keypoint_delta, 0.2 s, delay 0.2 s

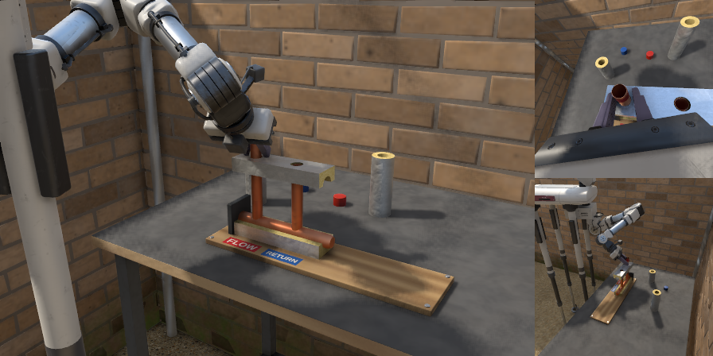R -26 296 947, 24 67 70, 94 0 -33, 29. Base. Camera 483, -1 35 94, 100 2 0

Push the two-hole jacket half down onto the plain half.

R499558500502500501502500500 B500500500
